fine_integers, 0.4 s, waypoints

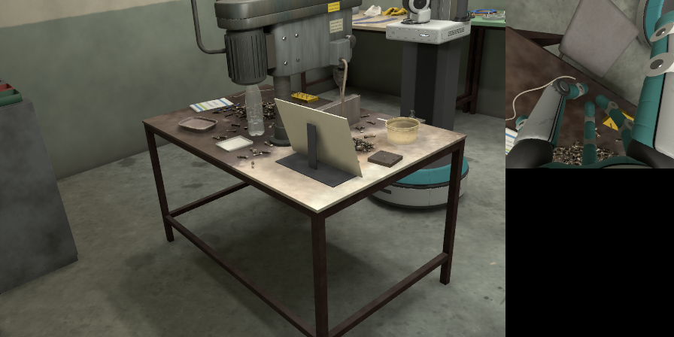R 608 -411 93, 0 0 -100, 34 94 0, 21, tips 0 -19 146, 113 -37 129, 11 15 147, -11 15 147, -111 -36 131. Base. Camera 2257 1549 728, -51 -75 -42, -79 60 -9
60812,-41060,9338,-5411,-30920,-6,2083,0,-1850,14641,11282,-3675,12899,1091,1481,14655,-1089,1476,14654,-11115,-3644,13069,0,0,0

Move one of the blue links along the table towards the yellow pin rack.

60589,-43513,9278,-4868,-30998,-22,2063,0,-1804,14708,11241,-3711,12939,1074,1487,14710,-1074,1482,14709,-11239,-3653,12914,0,-5,-1
